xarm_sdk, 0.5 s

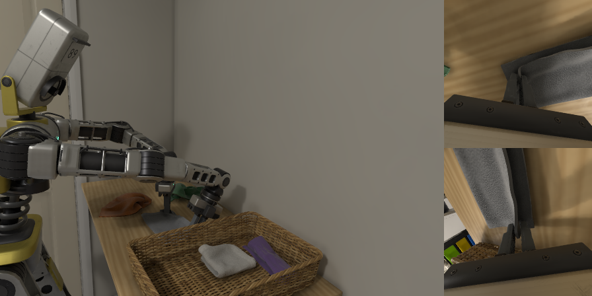R 507 -149 32, -47 -3 -88, 88 5 -47, 12. L 479 80 30, 0 0 -100, -45 -89 0, 7. Base. Camera 181 -1028 532, 43 88 -21, 90 -43 4
right.set_servo_cartesian([506.9, -148.7, 32.1, -152.0, 0.2, 93.3])
right.set_gripper_position(94)
left.set_servo_cartesian([479.3, 80.3, 30.1, 179.9, 0.2, -26.7])
left.set_gripper_position(55)
base.move(0.0, 0.0, 0.0)

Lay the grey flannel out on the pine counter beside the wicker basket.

right.set_servo_cartesian([513.3, -148.6, 32.4, -156.9, 0.4, 93.4])
right.set_gripper_position(138)
left.set_servo_cartesian([483.1, 85.9, 28.2, 180.0, 0.3, -26.3])
left.set_gripper_position(150)
